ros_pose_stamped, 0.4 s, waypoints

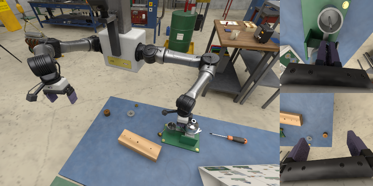R 604 24 362, 4 7 -100, 26 -96 -5, 94. L 351 554 128, -2 5 -100, -99 -12 1, 8. Base. Camera 835 527 787, -65 -31 -69, -41 91 -2
right_pose: {position: {x: 0.6041, y: 0.0238, z: 0.3615}, orientation: {x: -0.990, y: -0.132, z: -0.023, w: 0.030}}
right_gripper: {position: 0.0940}
left_pose: {position: {x: 0.3514, y: 0.5544, z: 0.1285}, orientation: {x: -0.748, y: 0.663, z: 0.023, w: 0.011}}
left_gripper: {position: 0.0078}
base: {forward: 0.0000, left: 0.0000, turn_left: 0.000}

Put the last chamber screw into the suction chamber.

right_pose: {position: {x: 0.6041, y: 0.0237, z: 0.3615}, orientation: {x: -0.990, y: -0.132, z: -0.023, w: 0.030}}
left_pose: {position: {x: 0.3519, y: 0.5542, z: 0.1191}, orientation: {x: -0.748, y: 0.663, z: 0.023, w: 0.012}}
left_gripper: {position: 0.0000}
base: {forward: -0.0002, left: -0.0001, turn_left: 0.000}
